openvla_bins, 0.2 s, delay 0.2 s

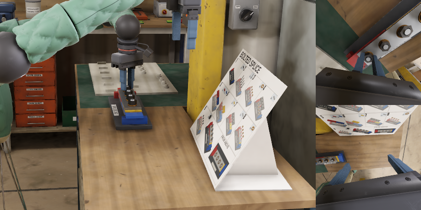R 66 -168 1350, -3 95 31, 28 30 -91, 110. L -109 -67 1852, -3 95 30, -68 20 -71, 23. Camera 581, 3 -95 -30

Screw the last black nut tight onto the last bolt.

128 128 128 128 128 128 255 128 128 129 126 204 152 0
